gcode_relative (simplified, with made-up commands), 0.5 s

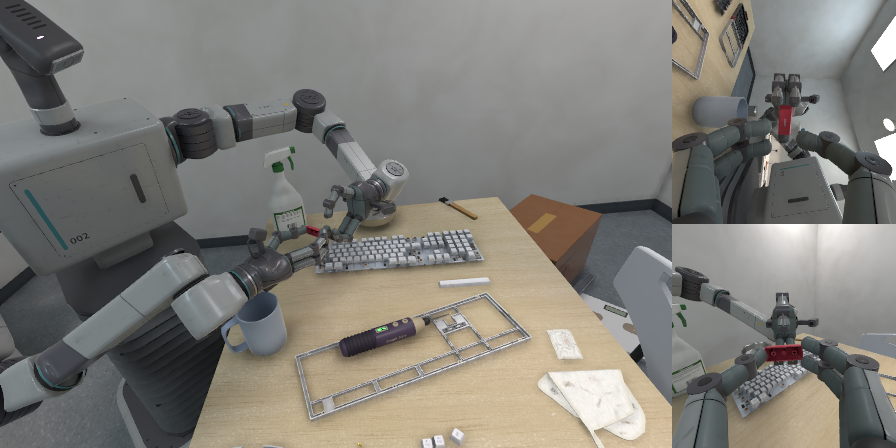R 540 259 216, -9 100 0, 100 9 0, 37, tips 0 -27 145, 12 27 147, -12 26 147. L 536 304 215, 9 -100 -1, 0 -1 100, 23, tips 0 20 129, 12 -20 130, -12 -19 131. Camera 1000 -61 581, -65 55 -53, 69 71 -11

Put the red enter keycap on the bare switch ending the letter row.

T1 G91 G1 X0.0 Y0.0 Z0.0 A0.0 B0.0 C0.0 S22.2
T2 G91 G1 X0.5 Y-30.1 Z-0.6 A4.7 B-0.2 C0.0 S20.0
